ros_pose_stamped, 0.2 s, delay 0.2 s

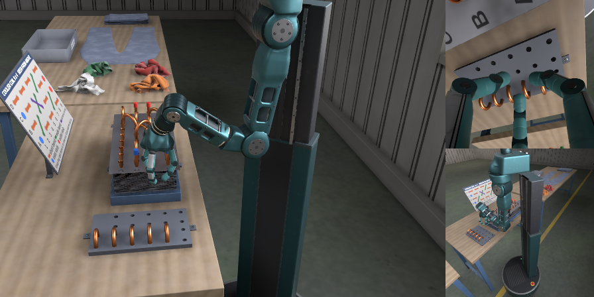R 261 -278 147, 13 2 -99, 33 94 6, 30, tips 0 -24 153, 20 12 152, -20 11 152. Base. Camera 1291 360 869, -82 -34 -46, -40 92 3
pose: {position: {x: 0.2609, y: -0.2778, z: 0.1470}, orientation: {x: 0.170, y: 0.983, z: 0.020, w: 0.064}}
gripper: {position: 0.0298}
thumb: {thumb_x: 0.0000, thumb_y: -0.0236, thumb_z: 0.1527}
index: {index_x: 0.0200, index_y: 0.0116, index_z: 0.1524}
middle: {middle_x: -0.0198, middle_y: 0.0114, middle_z: 0.1521}
base: {forward: 0.0000, left: 0.0000, turn_left: 0.000}

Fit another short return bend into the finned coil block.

pose: {position: {x: 0.3304, y: -0.2204, z: 0.1017}, orientation: {x: 0.105, y: 0.989, z: 0.035, w: 0.100}}
index: {index_x: 0.0203, index_y: 0.0116, index_z: 0.1524}
middle: {middle_x: -0.0199, middle_y: 0.0115, middle_z: 0.1521}
